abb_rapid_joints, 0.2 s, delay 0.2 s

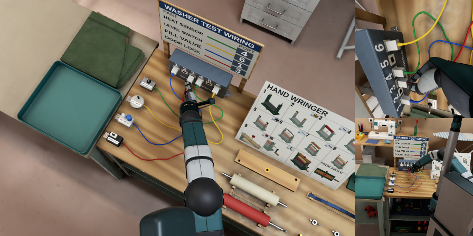R joints -87 60 76 -1 171, 106 774 85, -4 99 -14, 11 -14 -98, 0, tips 14 38 124, 17 54 126, 6 44 71. Torso joints 637. Base. Camera 4 245 1337, 3 31 -95, 99 -12 0
MoveAbsJ [-87.3,60.3,76.1,-1.5,171.4], vmax, fine, tool0;
g_MoveTo 0.0;
Set_thumb [13.8,38.4,124.4];
Set_index [16.8,54.1,126.4];
Set_middle [6.5,43.5,70.7];
Set_torso [636.7];
Set_base [0.0,0.0,0.0];

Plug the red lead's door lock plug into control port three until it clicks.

MoveAbsJ [-86.7,61.3,73.2,0.1,171.3], vmax, fine, tool0;
g_MoveTo 0.2;
Set_thumb [16.7,51.8,120.1];
Set_index [18.7,37.2,120.4];
Set_middle [6.5,43.5,66.3];
